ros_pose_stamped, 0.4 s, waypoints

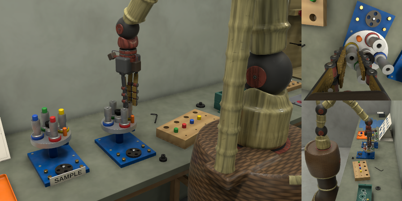R 524 119 177, 0 0 -100, -37 93 0, 26. Base. Camera -416 675 618, 76 -53 -37, -57 -82 1
pose: {position: {x: 0.5237, y: 0.1193, z: 0.1768}, orientation: {x: 0.187, y: -0.982, z: 0.000, w: 0.001}}
gripper: {position: 0.0263}
base: {forward: 0.0000, left: 0.0000, turn_left: 0.000}

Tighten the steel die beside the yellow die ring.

pose: {position: {x: 0.5227, y: 0.1196, z: 0.1773}, orientation: {x: 0.187, y: -0.982, z: 0.001, w: 0.002}}
gripper: {position: 0.0364}
base: {forward: -0.0001, left: 0.0001, turn_left: 0.000}
